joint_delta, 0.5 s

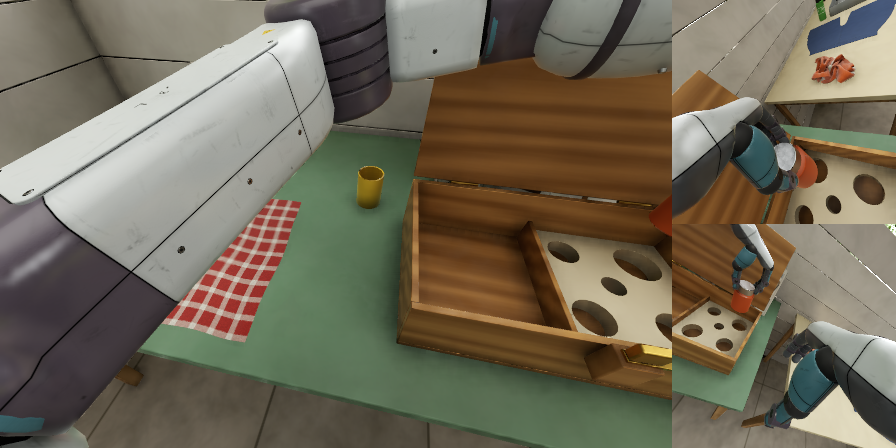R joints 135 116 -67 124 97 -82 12, 418 -596 279, 0 0 -100, 100 -4 0, 100, tips 21 -2 154, 30 118 154, 6 118 154. L joints 133 -6 -78 80 70 -76 45, 684 -398 236, -1 1 -100, -73 68 2, 46, tips 21 -17 153, 30 -84 155, 5 -83 154. Torso joints 292. Base. Camera 251 23 443, 66 21 -72, 30 -95 0

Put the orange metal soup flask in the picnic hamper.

R502502501500502500499501t500500500i500500500m500500500 L513485413484518593524485t503465493i499523493m501512496 B500500500
